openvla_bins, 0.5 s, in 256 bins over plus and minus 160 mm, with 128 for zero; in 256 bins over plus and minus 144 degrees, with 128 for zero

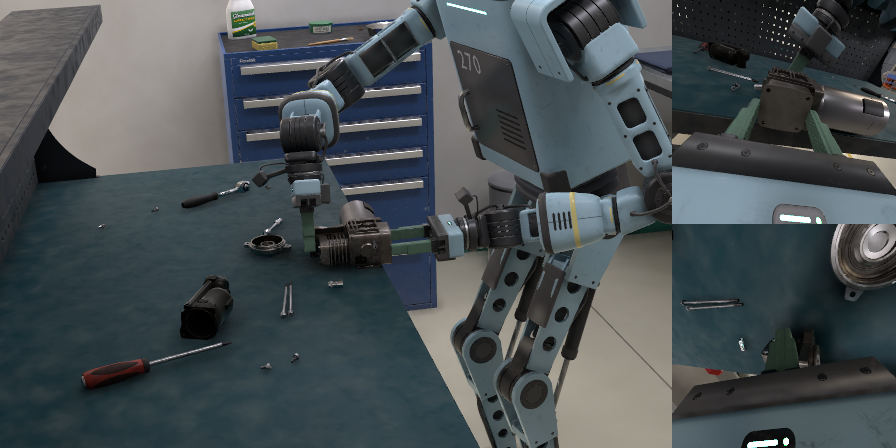R -50 41 1813, 7 100 -1, -10 1 100, 0. L 110 34 1818, -99 11 -6, -10 -33 94, 65. Base. Camera 697, -5 -94 -34

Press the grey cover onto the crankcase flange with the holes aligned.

128 128 128 128 128 128 0 128 128 128 128 128 128 185 128 128 128
